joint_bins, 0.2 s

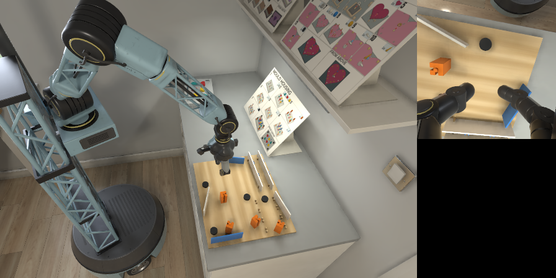R joints 76 42 36 109 -33 41 -94, 478 -460 125, 2 4 -100, 30 95 5, 36, tips 0 -31 176, 30 118 163, 0 28 178, -30 125 156. Torso joints 599. Camera 50 -967 966, 41 57 -71, 82 -57 1

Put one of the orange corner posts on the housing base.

136 133 126 120 130 131 120 60 128 128 128 128 130 126 128 128 128 128 128 128 128
